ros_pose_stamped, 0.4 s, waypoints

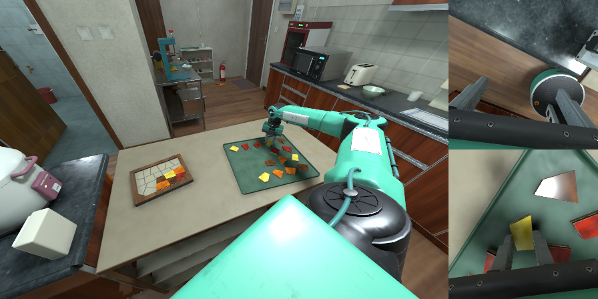R 514 -705 845, -1 -1 -100, -90 -43 1, 30. L 498 463 1057, 0 0 -100, 0 -100 0, 110. Base. Head -37 42. Camera 120 -51 1428, 59 -45 -67, -61 -79 0
right_pose: {position: {x: 0.5145, y: -0.7052, z: 0.8454}, orientation: {x: 0.845, y: -0.535, z: -0.002, w: 0.006}}
right_gripper: {position: 0.0304}
left_pose: {position: {x: 0.4981, y: 0.4633, z: 1.0573}, orientation: {x: 1.000, y: 0.001, z: -0.001, w: 0.000}}
left_gripper: {position: 0.1100}
base: {forward: 0.0000, left: 0.0000, turn_left: 0.000}
head: {pan: -0.654, tilt: 0.736}

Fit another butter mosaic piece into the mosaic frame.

right_pose: {position: {x: 0.5145, y: -0.7052, z: 0.8534}, orientation: {x: 0.844, y: -0.536, z: 0.002, w: 0.003}}
right_gripper: {position: 0.0204}
left_pose: {position: {x: 0.4978, y: 0.4638, z: 1.0569}, orientation: {x: 1.000, y: 0.001, z: 0.000, w: 0.001}}
base: {forward: 0.0004, left: 0.0002, turn_left: 0.000}
